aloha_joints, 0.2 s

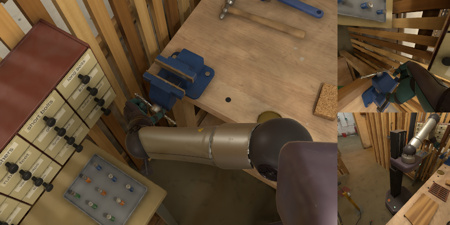R joints -88 52 14 76 -76 42 19, 131 647 146, 79 -1 -62, -24 92 -32, 33, tips 15 14 125, 15 79 125, 6 44 75, -10 40 67, -21 38 60. Torso joints 778. Camera -143 266 1098, 28 32 -91, 55 -82 -12
[-1.528, 0.902, 0.236, 1.327, -1.322, 0.741, 0.333, 0.34, 0.015, 0.014, 0.125, 0.015, 0.079, 0.125, 0.006, 0.044, 0.075, -0.010, 0.040, 0.067, -0.021, 0.038, 0.060, 0.778]

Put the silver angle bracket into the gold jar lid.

[-1.345, 0.774, 0.325, 1.431, -1.173, 0.573, 0.365, 0.20, 0.015, 0.023, 0.125, 0.015, 0.067, 0.125, 0.006, 0.043, 0.076, -0.010, 0.040, 0.066, -0.021, 0.038, 0.060, 0.778]
